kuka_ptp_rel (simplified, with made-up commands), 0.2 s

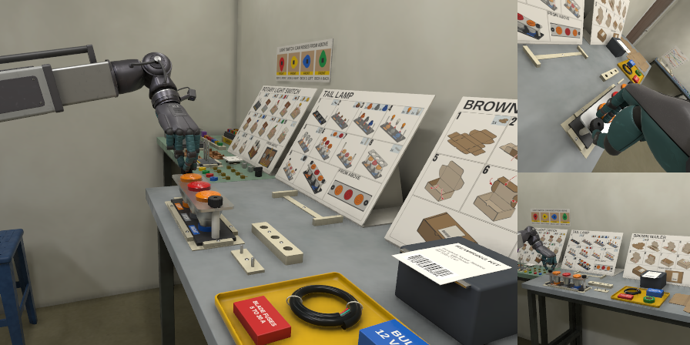R joints -23 101 94 -36 -92 75, 641 142 96, 0 1 -100, 57 -82 -1, 21, tips 15 28 122, 24 65 123, 6 64 123, -8 28 65, -17 31 57. Torso joints 510. Base. Camera 727 -732 282, 9 97 -23, 100 -9 3

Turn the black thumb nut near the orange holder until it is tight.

PTP_REL {A1 2.75, A2 0.80, A3 -35.7, A4 7.63, A5 12.80, A6 -22.07}
GRIP(31.9)
SET_thumb({thumb_x 0.1, thumb_y -2.1, thumb_z 0.3})
SET_index({index_x 0.0, index_y 6.1, index_z 0.2})
SET_middle({middle_x 0.1, middle_y 4.8, middle_z -0.1})
SET_ring({ring_x 0.4, ring_y 0.4, ring_z 5.0})
SET_little({little_x -0.4, little_y -0.2, little_z 4.1})
